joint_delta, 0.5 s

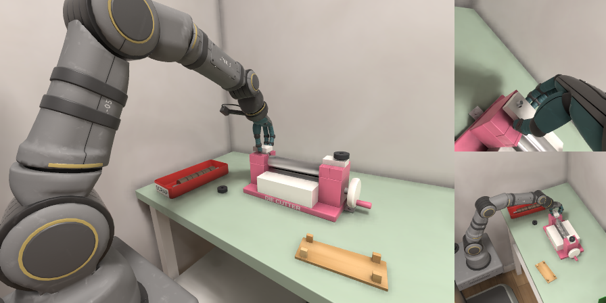R joints 11 19 13 94 -11 31 9, 582 10 135, 0 -1 -100, 100 -3 0, 27, tips 13 17 105, 17 57 105, 3 56 106. Torso joints 498. Base. Camera 21 -308 313, 74 62 -28, 62 -78 -8

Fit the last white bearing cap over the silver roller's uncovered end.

R497504498507497489504485t501518495i500490497m500493498 B500500500
